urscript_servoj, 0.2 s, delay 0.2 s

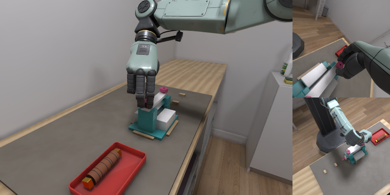R joints 8 56 34 35 -105 -111, 718 15 127, 0 1 -100, -31 95 0, 25, tips 19 33 148, 31 77 150, 8 77 150, -13 49 79. Torso joints 691. Camera 522 415 334, 41 -82 -41, -89 -46 2
servoj([0.1392, 0.9826, 0.5935, 0.6024, -1.8369, -1.9377])
rq_move(200)
set_thumb([0.019, 0.033, 0.148])
set_index([0.031, 0.077, 0.150])
set_middle([0.008, 0.077, 0.150])
set_ring([-0.013, 0.049, 0.079])
set_torso([0.691])

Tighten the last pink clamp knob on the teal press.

servoj([0.1582, 0.8534, 0.8528, 0.6517, -1.8210, -1.6863])
rq_move(239)
set_thumb([0.020, 0.046, 0.145])
set_index([0.030, 0.073, 0.148])
set_middle([0.007, 0.071, 0.148])
set_ring([-0.013, 0.049, 0.076])
